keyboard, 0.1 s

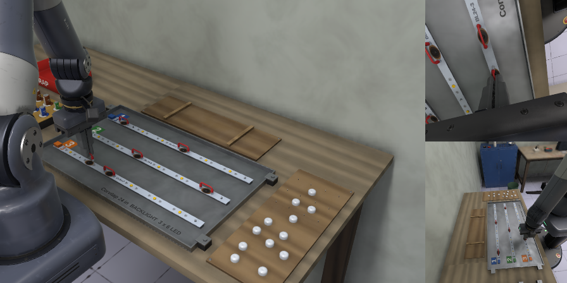R -294 600 877, 0 100 1, -61 1 -79, 2. Base. Camera 640, 0 55 84, 100 -1 0

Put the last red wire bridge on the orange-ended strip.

> f1 x2
